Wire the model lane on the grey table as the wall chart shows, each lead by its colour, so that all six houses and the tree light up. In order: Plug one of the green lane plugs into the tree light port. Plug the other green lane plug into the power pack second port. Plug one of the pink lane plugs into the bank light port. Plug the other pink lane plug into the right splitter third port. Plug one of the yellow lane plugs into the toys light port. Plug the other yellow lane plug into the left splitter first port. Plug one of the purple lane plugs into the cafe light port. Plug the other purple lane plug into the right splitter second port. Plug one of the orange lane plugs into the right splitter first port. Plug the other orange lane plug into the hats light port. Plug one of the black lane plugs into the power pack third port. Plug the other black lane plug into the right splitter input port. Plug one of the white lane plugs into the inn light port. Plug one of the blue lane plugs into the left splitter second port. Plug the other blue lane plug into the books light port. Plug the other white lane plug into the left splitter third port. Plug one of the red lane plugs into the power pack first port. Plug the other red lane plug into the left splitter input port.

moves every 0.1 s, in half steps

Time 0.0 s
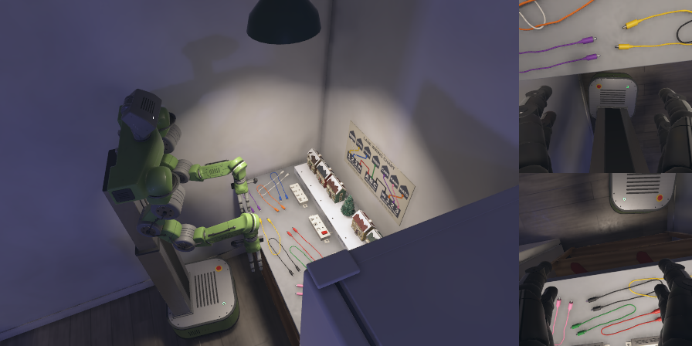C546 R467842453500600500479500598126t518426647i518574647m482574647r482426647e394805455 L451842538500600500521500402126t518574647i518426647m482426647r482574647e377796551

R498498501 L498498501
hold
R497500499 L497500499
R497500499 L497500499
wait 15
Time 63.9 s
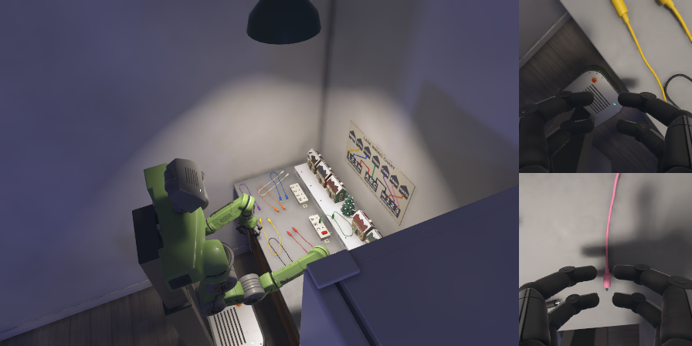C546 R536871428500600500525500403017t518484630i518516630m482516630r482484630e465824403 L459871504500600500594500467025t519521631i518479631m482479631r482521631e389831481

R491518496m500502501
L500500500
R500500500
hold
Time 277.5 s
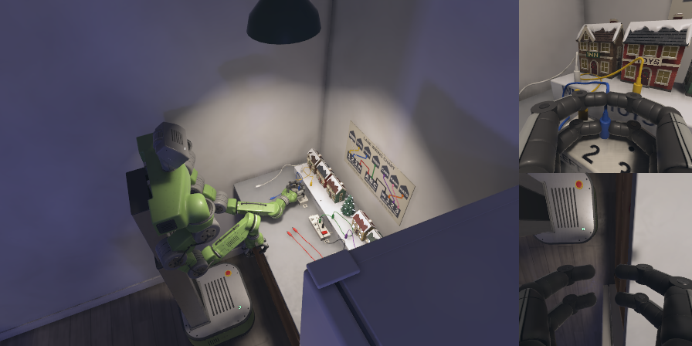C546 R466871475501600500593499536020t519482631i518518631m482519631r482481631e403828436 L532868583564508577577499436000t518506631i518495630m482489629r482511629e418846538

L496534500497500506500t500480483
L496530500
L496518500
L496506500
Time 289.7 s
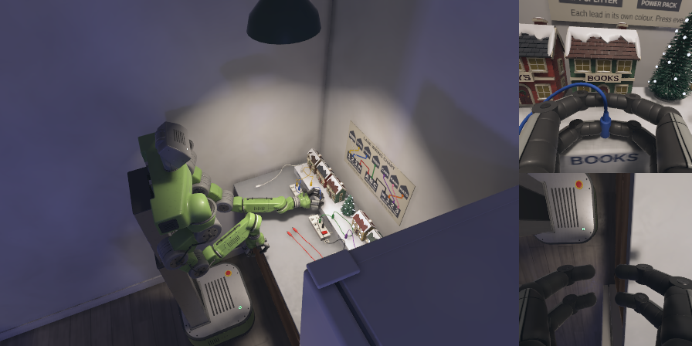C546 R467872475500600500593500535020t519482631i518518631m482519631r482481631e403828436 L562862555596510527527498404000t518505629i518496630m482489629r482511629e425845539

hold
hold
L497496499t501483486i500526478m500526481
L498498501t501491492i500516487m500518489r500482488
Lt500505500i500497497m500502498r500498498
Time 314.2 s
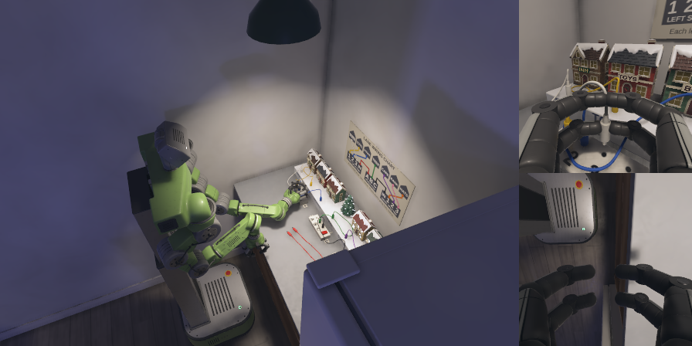C546 R467872475500600500593500536020t519482631i518518631m482519631r482481631e403827436 L535859575563503578578500437000t519505629i518496629m482489628r482511629e420845535

L500518504498500501500
L499522503
L498520501
L497520499
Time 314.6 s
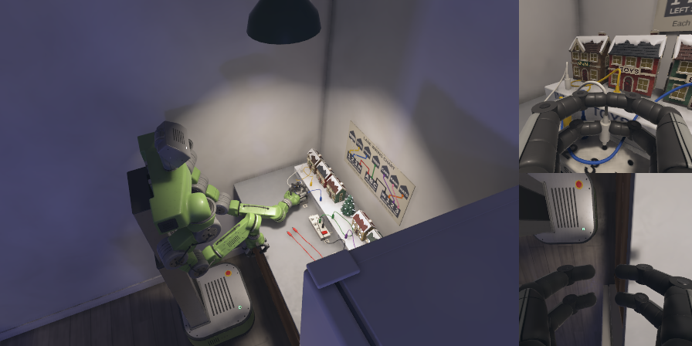C546 R467872475500600500593500536020t519482631i518518631m482519631r482481631e403827436 L535863575563504578578500437000t519505629i518496629m482489628r482511629e421845535

L497520499
L496522498498500501500
L495528499498500504500
L495536499494500506500
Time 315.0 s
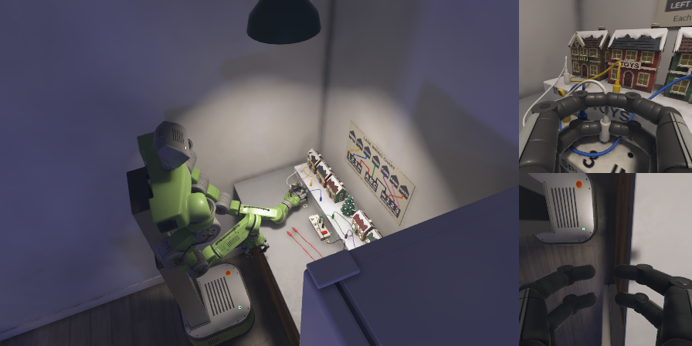C546 R467871475501600500593499536020t519482631i518518631m482519631r482481631e403827436 L536866575563504578578499437000t519505629i518496629m482489629r482511629e422845535

L495542499492500507500
L496534500492500507500
L496534500495500507500m500527480
L496534500497500506500
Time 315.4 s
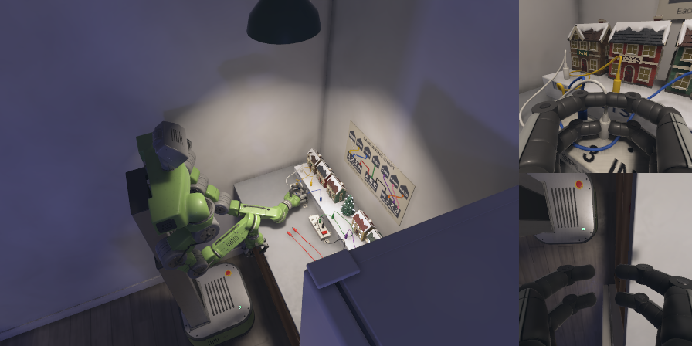C546 R466871475501600500593499536020t519482631i518518631m482519631r482481631e403827436 L535868575563508577578499437000t519505629i518496629m482489629r482510629e422844535

L496532500
L496520500
L495506499
L495504499
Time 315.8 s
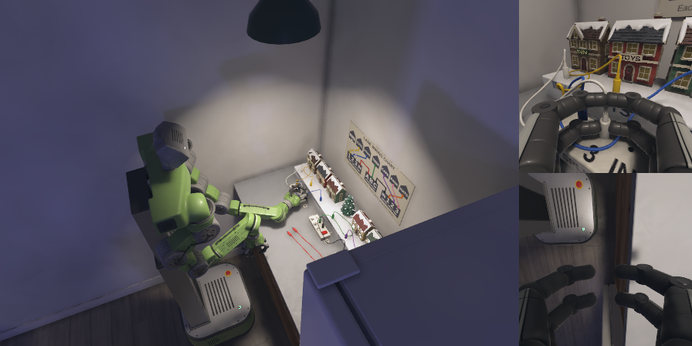C546 R467872475501600500593499536020t519482631i518518631m482519631r482481631e403827436 L535868575563510577578500437000t519505629i518496629m482489629r482511629e421845535

hold
hold
hold
L497502499t500485488i500524481m500525482r500476482
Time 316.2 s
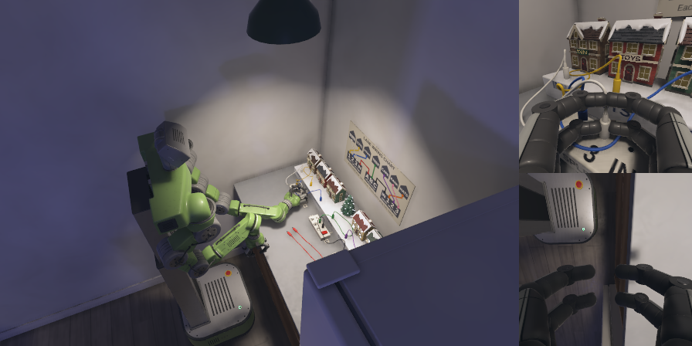C546 R467872475500600500593500535020t519482631i518518631m482519631r482481631e403827436 L535868575563510577578500437000t519505629i518496629m482489629r482511629e421845535

L500500500t500496495i500510492m500513492r500487492
Lt500509501i500493499m500498499r500502499
L496498498t500513502i500485501m500493501r500508501
L488492488t500513502i500483502m500492501r500509501
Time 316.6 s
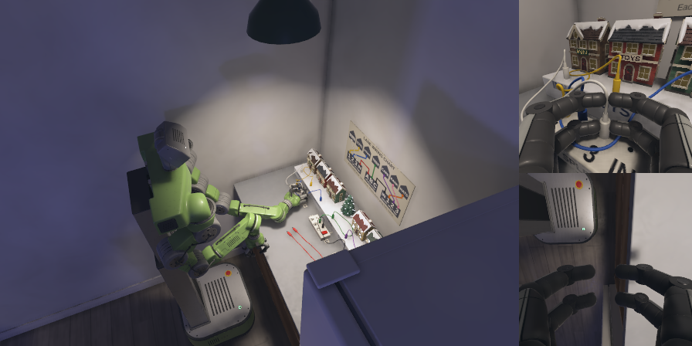C546 R467872475500600500593500536020t519482631i518518631m482519631r482481631e403827436 L535868575563511577578500437007t519513630i518490629m482486629r482513629e421845535

L480478477i500488502
L475450469497502502500t500502500i500497501m500498501r500502501
L472424463492504507500t500499500
L476412459481508516500r500499500
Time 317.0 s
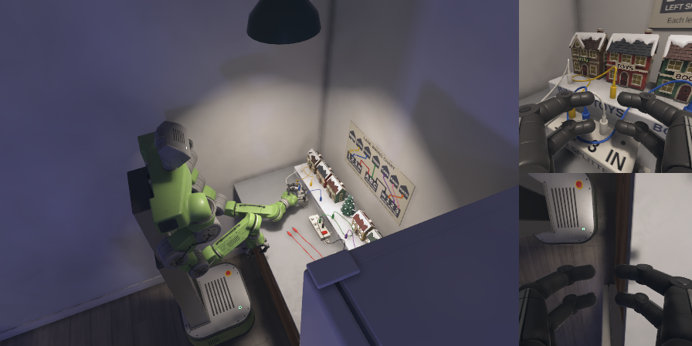C546 R467872475500600500593500536020t519482631i518518631m482519631r482481631e403827436 L531858568564514576577500436023t519520630i518480631m482481631r482519631e415846534

L481416456471514526500i500501500
L487440450466522536500
L491468445464532545500
L493488441467540550500
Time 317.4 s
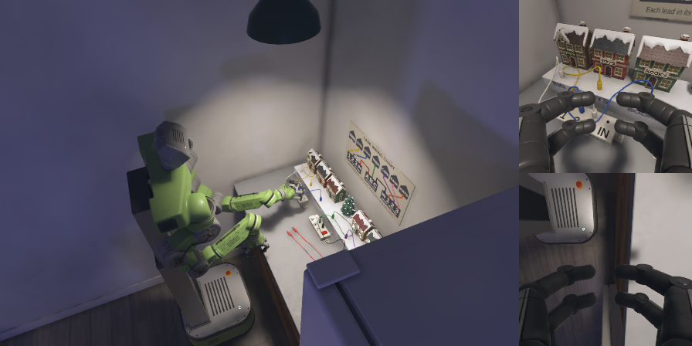C546 R467872475500600500593500536020t519482631i518518631m482519631r482481631e403827436 L528846557567546558565502424021t519519630i518481631m482481631r482519631e414841534

L493498437470548552500
L491508433475554556500
L490514427481560558500
L487518422489564557500
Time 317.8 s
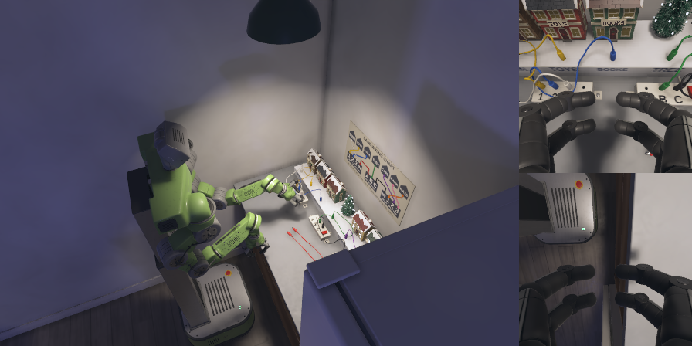C546 R467872475500600500593500536020t519482631i518518631m482519631r482481631e403827436 L526849542557579523530506405021t519519630i518481631m482481631r482519631e421833535

L486522418496566556500
L482526413503568552500
L480528410509572548500
L475532406515574542500
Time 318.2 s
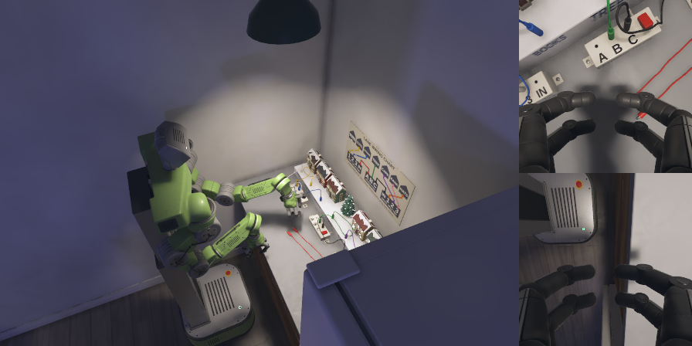C546 R467872475500600500593500536020t519482631i518518631m482519631r482481631e403827436 L522855523529596504476511403021t519519630i518481631m482481631r482519631e432822532

L472540409517574534500
L474552420517572525500
L475562434516566519500
L483558459509546511500
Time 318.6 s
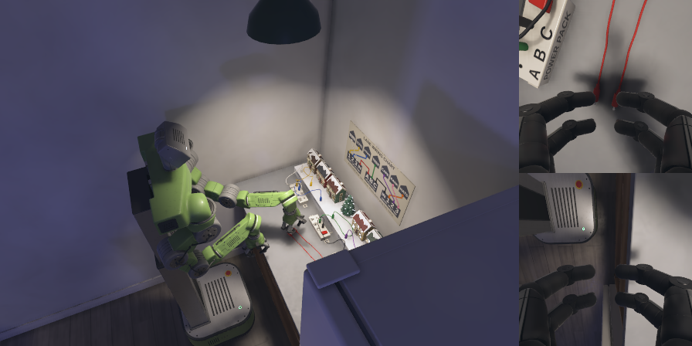C546 R467872475500600500593500536020t519482631i518518631m482519631r482481631e403827436 L516866505511599507429513431021t519519630i518481631m482481631r482519631e437817523

L490546483503526505500
L495524496500512500500
L497506502499504498500
L497498502
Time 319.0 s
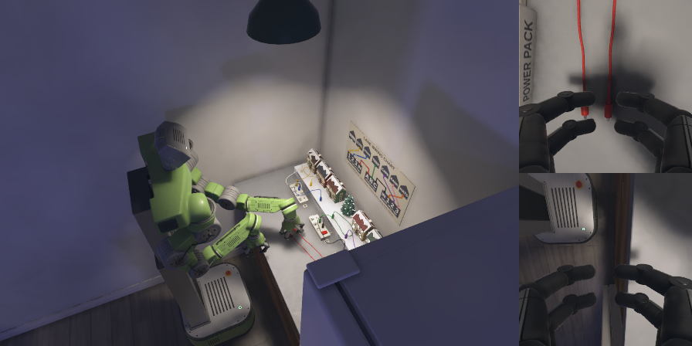C546 R467872475500600500593500536020t519482631i518518631m482519631r482481631e403827436 L515873503509599508421512440021t519519630i518481631m482481631r482519631e436819522

L498498501
L498500501500498500500t500498500i500502500m500502500r500498500
L498506501499488498500t500498499i500504498m500504498r500496498
L499512503496476498500t500499500i500502500m500501500r500499500
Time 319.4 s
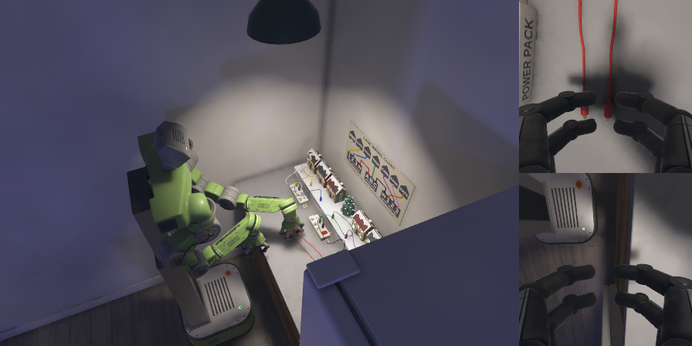C546 R467872475500600500593500536020t519482631i518518631m482519631r482481631e403827436 L515873503510599508423512437018t519517630i518483630m482483631r482517630e436820522

L499516503496472498500t500498499i500504498m500504498r500496498
L499516503498474497500t500500501i500499501m500499501r500501501
L498526501499482498500r500501501
L497534499
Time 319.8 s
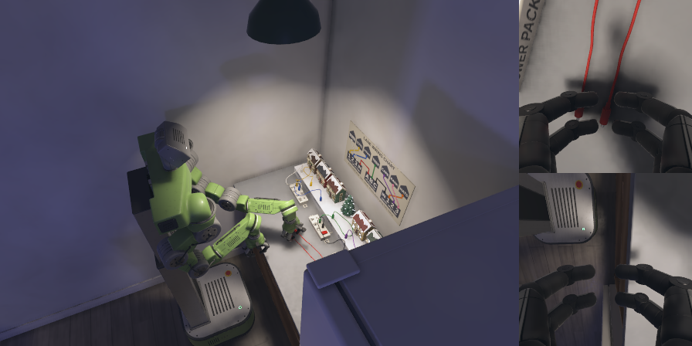C546 R467872475500600500593500536020t519482631i518518631m482519631r482481631e403827436 L516878503510599508435512425017t519517630i518484630m482484630r482516630e436822522

L496532500
L498522501
L498512501
L498508501
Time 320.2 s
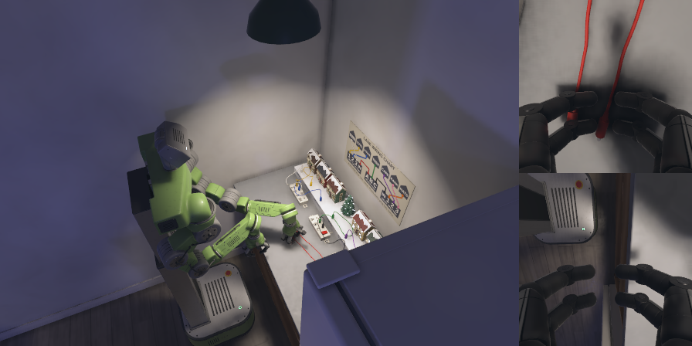C546 R467872475500600500593500536020t519482631i518518631m482519631r482481631e403827436 L516883503509599508436512424017t519517631i518483630m482483631r482517631e436824523

hold
hold
hold
Lt500496500i500503500m500504500r500497501
